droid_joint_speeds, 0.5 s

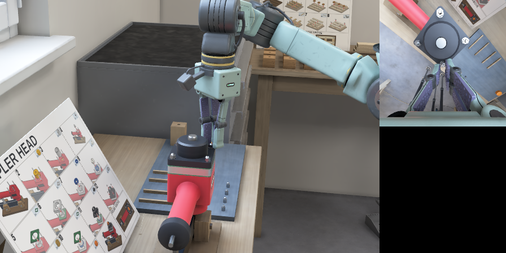R joints 40 108 -74 105 -67 100 42, 658 127 200, 0 0 -100, 46 -89 0, 10. Torso joints 600. Base. Camera 842 1219 628, -11 -93 -34, -99 11 3

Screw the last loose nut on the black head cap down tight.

[0.00, 0.07, -0.05, 0.00, 0.05, -0.07, 1.22, 0.80, 0.003, 0.000, 0.000, 0.000]
